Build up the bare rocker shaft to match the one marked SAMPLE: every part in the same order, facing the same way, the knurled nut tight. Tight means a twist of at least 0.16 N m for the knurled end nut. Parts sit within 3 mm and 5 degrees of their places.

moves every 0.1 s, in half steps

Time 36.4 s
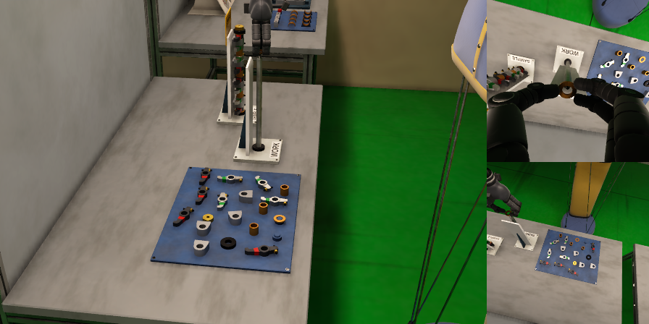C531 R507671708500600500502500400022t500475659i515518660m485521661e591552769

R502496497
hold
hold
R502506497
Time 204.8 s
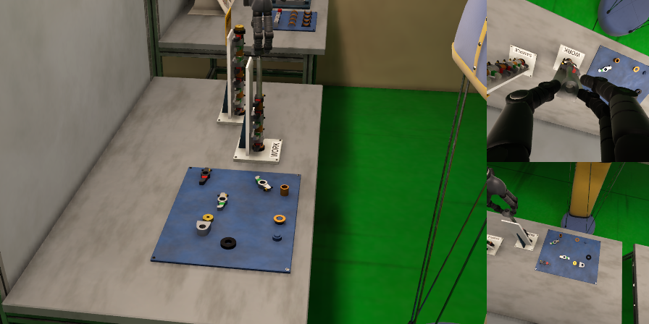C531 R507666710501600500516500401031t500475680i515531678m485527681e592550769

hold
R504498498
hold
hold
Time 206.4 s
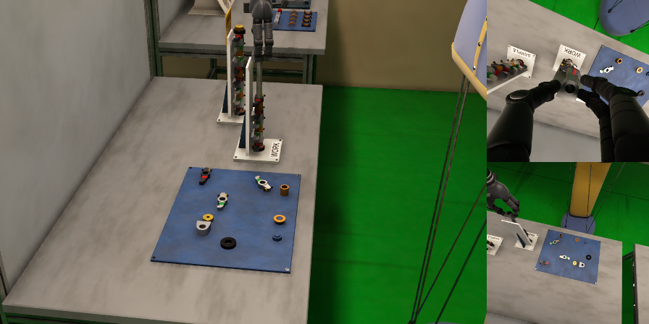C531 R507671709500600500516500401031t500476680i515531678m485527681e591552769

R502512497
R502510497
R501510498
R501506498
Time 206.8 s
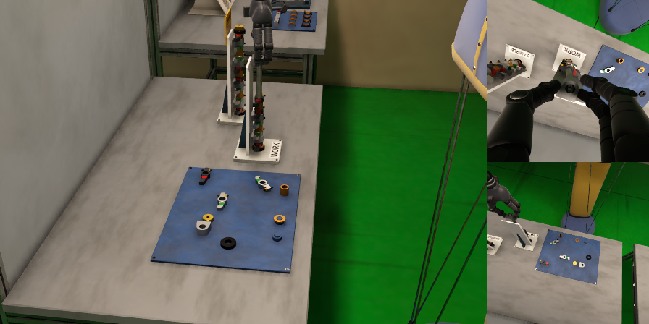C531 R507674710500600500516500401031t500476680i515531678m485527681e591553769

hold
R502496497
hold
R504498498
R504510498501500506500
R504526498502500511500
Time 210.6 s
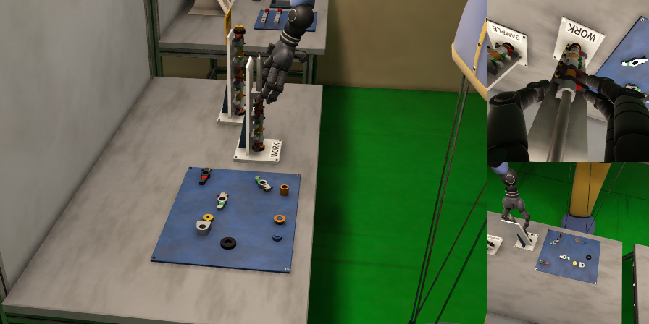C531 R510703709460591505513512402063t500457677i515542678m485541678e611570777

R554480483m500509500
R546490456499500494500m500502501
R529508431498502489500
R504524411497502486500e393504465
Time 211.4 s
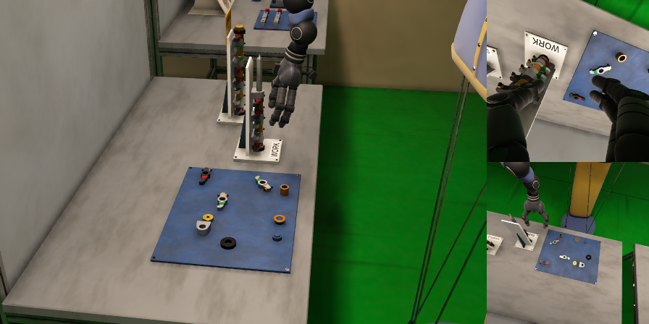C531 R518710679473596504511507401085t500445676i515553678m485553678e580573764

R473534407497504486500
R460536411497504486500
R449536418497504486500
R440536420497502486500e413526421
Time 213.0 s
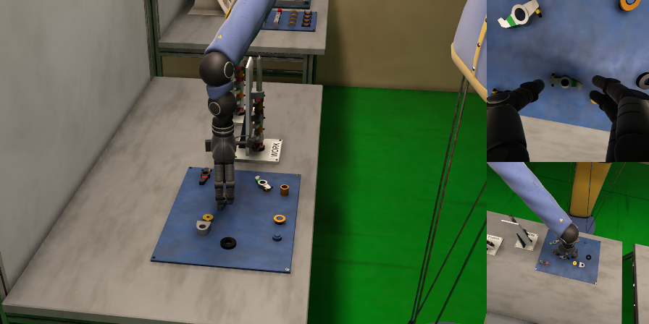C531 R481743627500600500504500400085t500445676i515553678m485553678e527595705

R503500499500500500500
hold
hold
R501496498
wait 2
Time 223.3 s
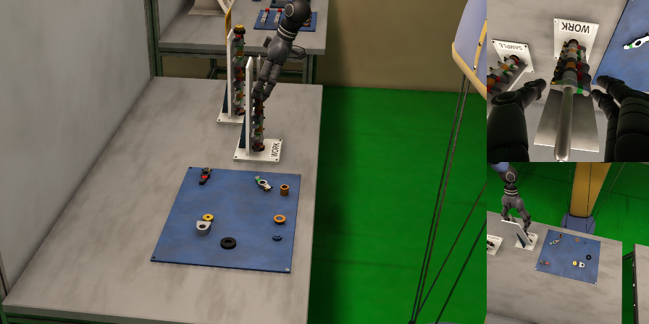C531 R509698709462592509491506401090t500447681i515561679m485558683e605566775

Rt500486498m500509498
Rt500494497m500505498
Rt500498497i500501500m500505497
Rt500502497
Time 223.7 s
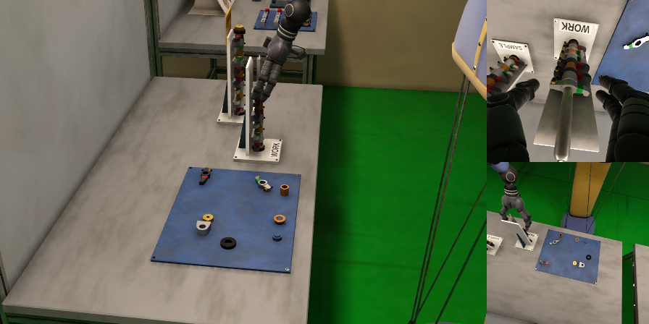C531 R509698709462592509491506401109t500436678i515566678m485567680e605566775

Rt500504499m500502498
Rt500503499m500499498
Rt500502500m500498499
hold
Rt500501500
R504496498t500499500i500495500m500497500
R517492497t500507500i500488500m500489500
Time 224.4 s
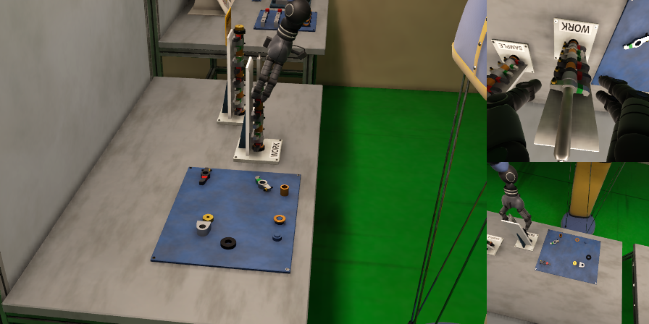C531 R509698709462592509491506401103t500439677i515564678m485565678e605566775

R530486494i500488500m500489500
R545482489t500507500i500488500m500489500
R554482483t500504500i500488500m500488500
R548494467499498497500t500503500i500488500m500488500
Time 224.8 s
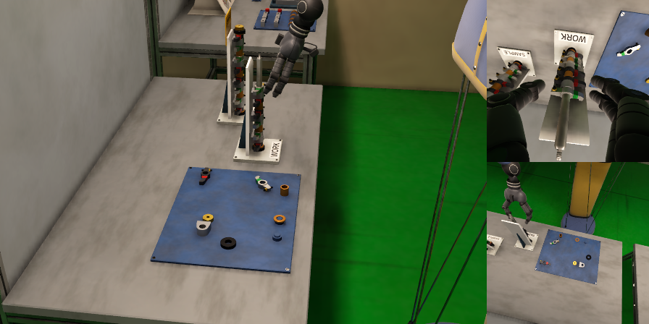C531 R519695706462592509491506401080t500447677i515549678m485551678e612567777

R534510446500496493500t500504500i500488500m500488500e462500489
R512528431499496490500t500510500i500488500m500488500e420498476
R495538427501496488500t500511500i500488500m500488500e401506465
R491542427499496487500t500512500i500488500m500488500e401512458
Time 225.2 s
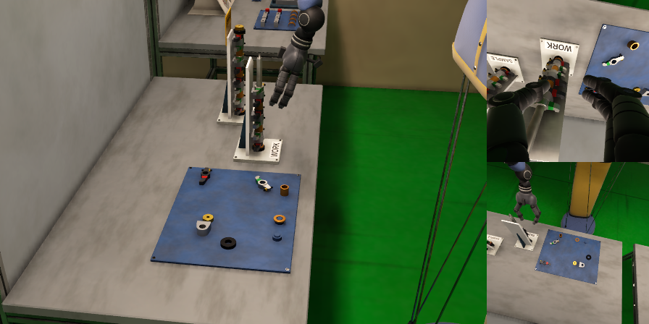C531 R521701694467594508494506400060t500455677i515537678m485538678e596567772

R493542428499496487500t500512500i500495500m500494500e403514458
R493538428499496490500t500512500i500495500m500494500
R493540428498496489500t500502500i500498500m500497500
R495542427499496487500t500504499i500493499m500493499
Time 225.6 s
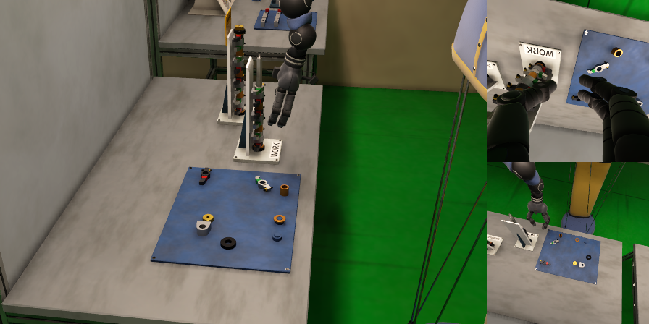C531 R519712676476597506498505400040t500467677i515529678m485530678e575571761

R498542427499494487500t500503499i500499500m500498499e422524448
R504540426496494488500t500508498i500497499m500496499e431522445
R507540428496496488500t500501500i500501500m500499500
R513542430497496486500t500500501i500501501m500501501
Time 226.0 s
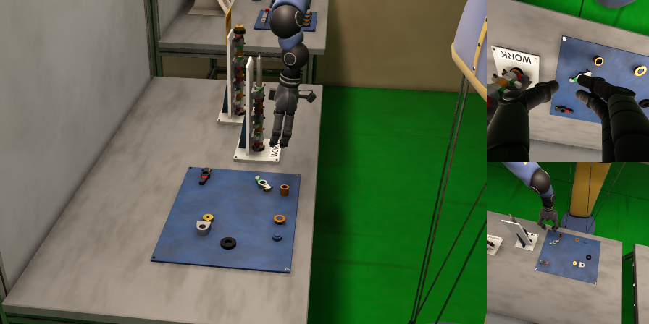C531 R519721662484599504501504400031t500472675i515526677m485526677e558576748

R518542430497496486500t500498501i500502501
R520542429497496486500
R518542433497496486500m500501500e454536446
R517544442496496488500e463534451
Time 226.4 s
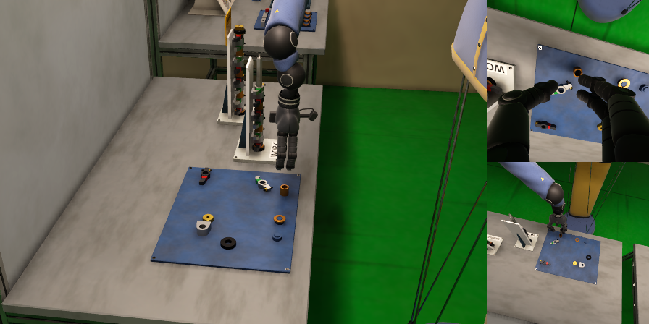C531 R523731647495600502505502400035t500471676i515528678m485528678e546585735

R514544454497496491500
R510542471497498493500
R506534487
R505522496500500500500
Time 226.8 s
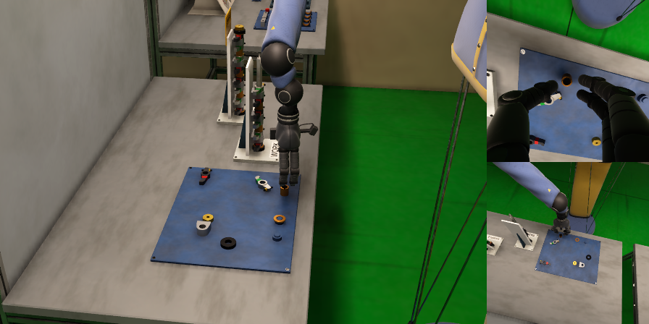C531 R525741641500600500506500400035t500471677i515528678m485528678e542591728

R501510498
R501504498
hold
hold
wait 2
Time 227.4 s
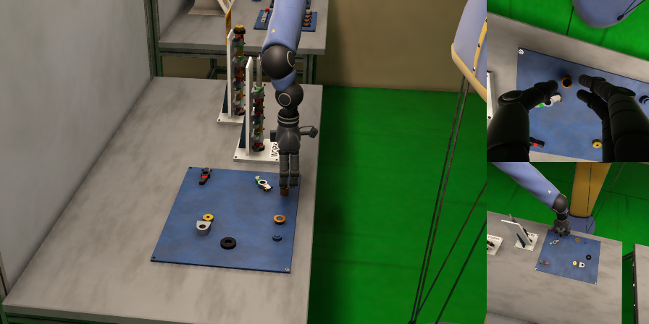C531 R525743641500600500506500400035t500471677i515528678m485528678e542593728

hold
R502496501
hold
hold
hold
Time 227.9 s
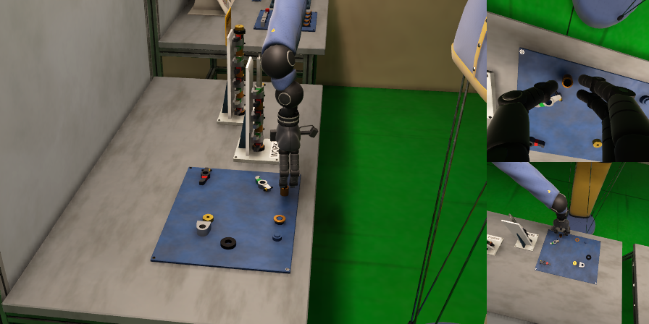C531 R525742641500600500506500400035t500471677i515528678m485528678e542593728

R499512502
R497526505
R498532503e501516496
R499530502
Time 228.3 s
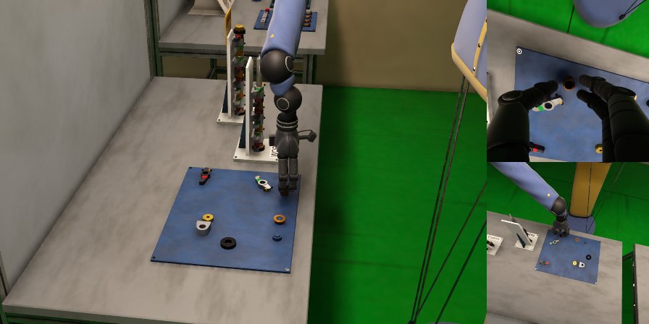C531 R525746642500600500506500400035t500471677i515528678m485528678e542595727

R500524500
R501514498
hold
hold
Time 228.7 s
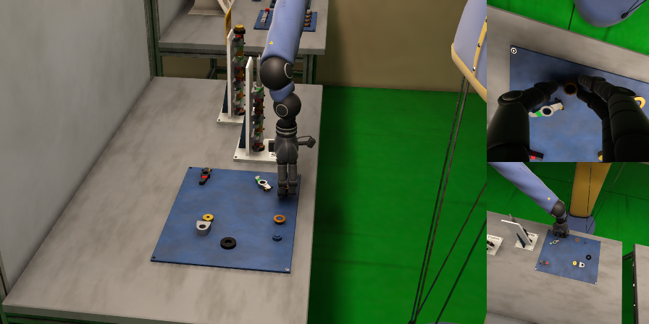C531 R524751642500600500506500400035t500471677i515528678m485528678e542598726

hold
Rt500508500i500491500m500491500
Rt500512500i500488500m500488500
Rt500512500i500487500m500487500
Rt500502499i500498499m500498499
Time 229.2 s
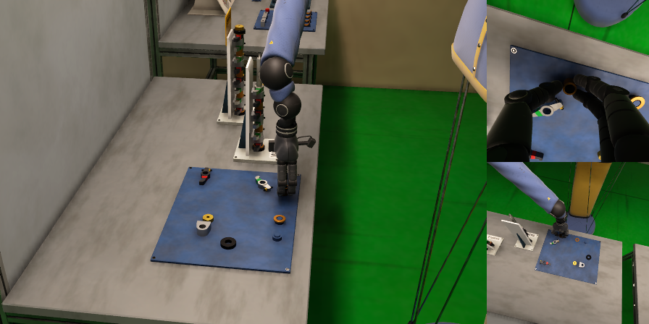C531 R524751642500600500506500400016t500480677i515518679m485519679e542598726

Rt500504498i500497498m500497498
Rt500507497i500495498m500495498
Rm500494498
hold
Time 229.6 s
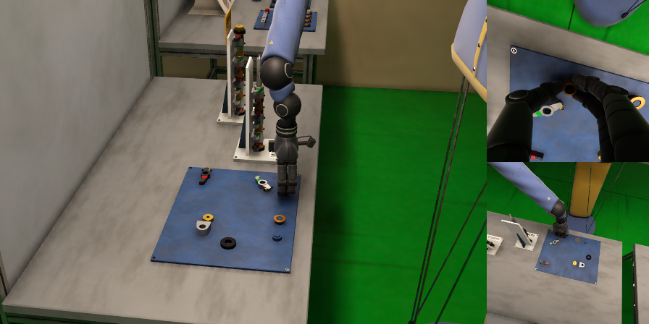C531 R524751642500600500506500400014t500481676i515518678m485518678e542598726

Rt500506498i500495498m500494498
hold
hold
R502488497
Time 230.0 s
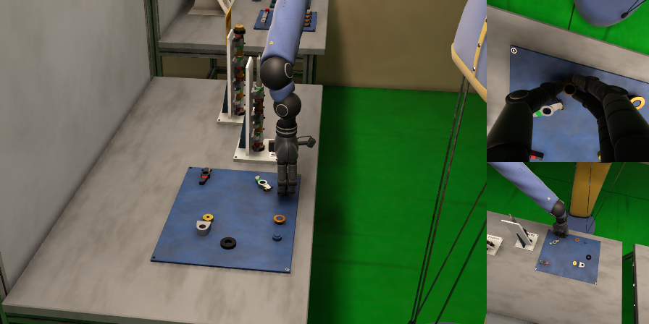C531 R524751642500600500506500400014t500481676i515517678m485518678e542598726

R501478498
R503466499
R502454501
R500436507e506458521
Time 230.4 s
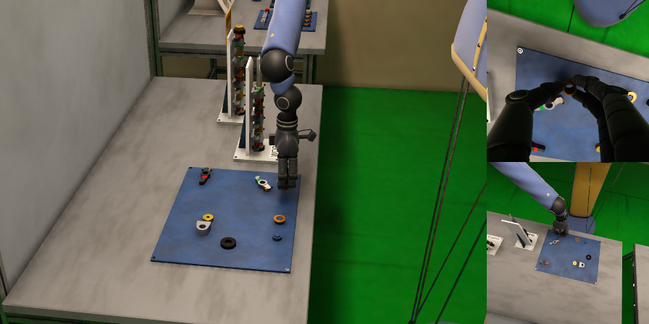C531 R524745642500600500506500400014t500481676i515517678m485518678e543594729

R497422515e510446528
R495410526e519440537
R494406534e528438545
R490404537e531436544
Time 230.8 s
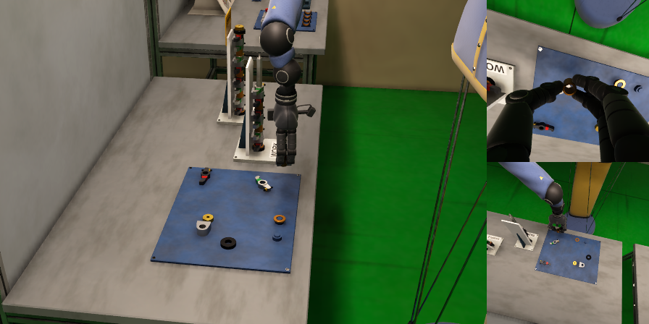C531 R523729647499600500506500400014t500481676i515517678m485518678e547581736

R489402538e535438545
R489402538e536436543
R492402538
R492402538
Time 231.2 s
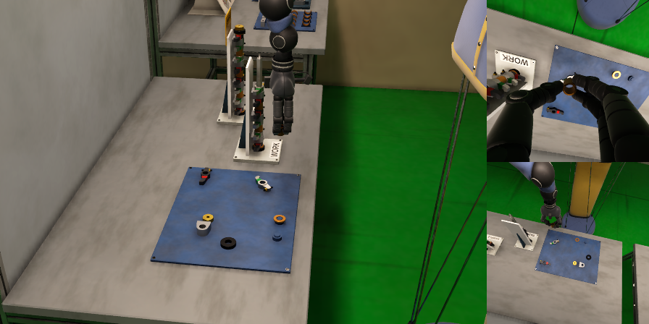C531 R521705657499600500506500400014t500481676i515517678m485518678e555567746

R491402539
R489402538e543446533
R490404541e544444531
R490406541
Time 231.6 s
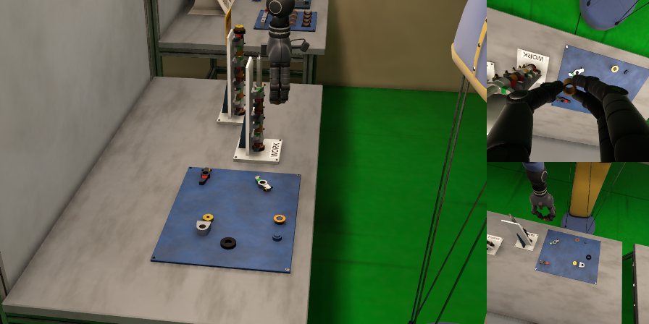C531 R518685666499600500506500400014t500481676i515517678m485518678e565555754

R487406544
R485414555
R483422566e557472533
R481438579e557482530
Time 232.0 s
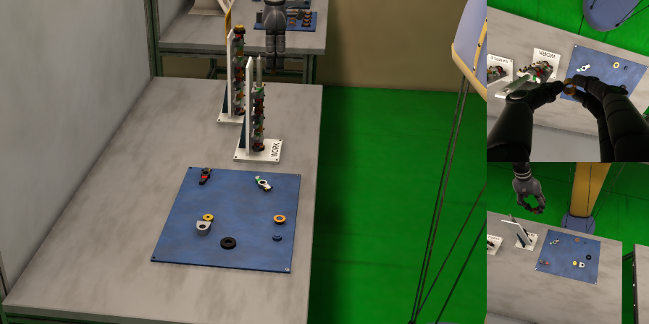C531 R515666678500600499506499400014t500481676i515517678m485518678e577548761

R479454587e557490530
R477472593e553500528
R477484593e547506524
R479498587e537510517
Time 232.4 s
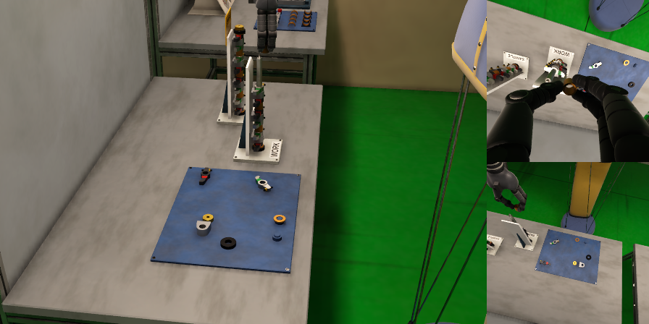C531 R510660699500600499506499400014t500481676i515517678m485518678e589547768

R481508572
R490518541
R497524515
R501518498
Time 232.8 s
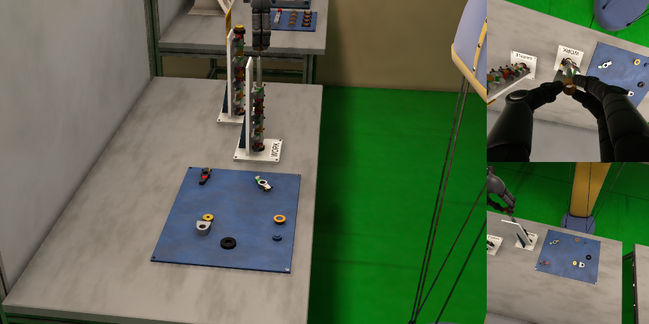C531 R507664710500600499506499400014t500481676i515517678m485518678e592549769

R502508497
hold
R504498498
hold
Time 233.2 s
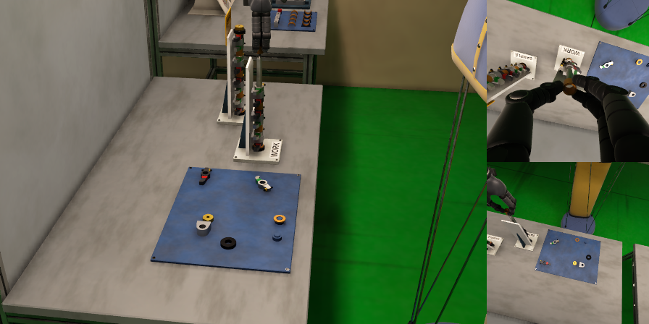C531 R507665710500600500506500400014t500481676i515517678m485518678e592550769

hold
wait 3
R503496495
hold
hold
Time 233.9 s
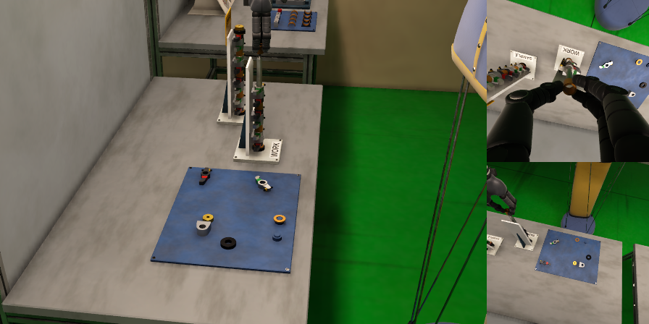C531 R507665709500600500506500400014t500481676i515517678m485518678e592550769

hold
R501506498
R501516498
R501520498
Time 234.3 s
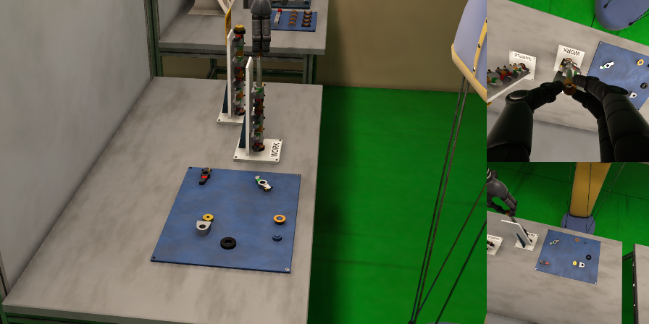C531 R507668710500600500506500400014t500481676i515517678m485518678e592550769

R502518497
R502514497
R504512498
R504512498
